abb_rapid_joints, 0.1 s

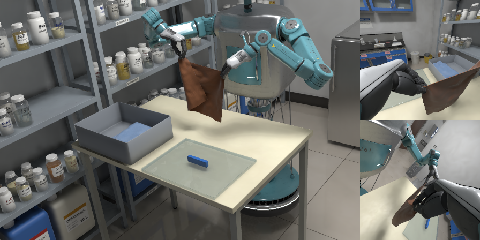R joints 90 38 -51 91 115 -92 -37, 457 -129 359, -2 11 -99, -13 99 11, 0, tips 19 46 122, 24 54 125, 5 48 122. L joints 58 45 -33 134 59 -82 80, 454 103 303, 2 -63 -78, -100 -1 -2, 0, tips 13 -42 125, 22 -48 125, 7 -50 127. Torso joints 301. Base. Camera 1858 1116 953, -66 -61 -44, -63 76 -12
T_ROB_R: MoveAbsJ [90.0,37.9,-50.8,91.5,114.9,-92.2,-37.5], vmax, fine, tool0;
T_ROB_R: g_MoveTo 0.0;
T_ROB_R: Set_thumb [18.6,45.8,121.9];
T_ROB_R: Set_index [24.2,53.6,125.2];
T_ROB_R: Set_middle [4.8,48.2,122.0];
T_ROB_L: MoveAbsJ [58.1,44.8,-33.0,133.7,59.1,-81.5,80.4], vmax, fine, tool0;
T_ROB_L: g_MoveTo 0.0;
T_ROB_L: Set_thumb [13.2,-42.3,125.1];
T_ROB_L: Set_index [21.7,-48.2,124.9];
T_ROB_L: Set_middle [6.8,-49.9,126.5];
Set_torso [301.3];
Set_base [0.0,0.0,0.0];

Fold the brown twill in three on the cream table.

T_ROB_R: MoveAbsJ [88.7,38.8,-51.0,93.4,113.5,-90.6,-36.7], vmax, fine, tool0;
T_ROB_R: Set_thumb [18.8,66.3,111.5];
T_ROB_R: Set_index [19.1,34.9,116.1];
T_ROB_R: Set_middle [4.9,44.8,120.1];
T_ROB_L: MoveAbsJ [63.6,43.9,-34.1,131.8,61.7,-86.4,78.8], vmax, fine, tool0;
T_ROB_L: Set_thumb [19.0,-74.5,109.9];
T_ROB_L: Set_index [18.4,-30.3,115.8];
T_ROB_L: Set_middle [4.8,-37.0,119.4];
Set_base [0.2,0.0,0.0];
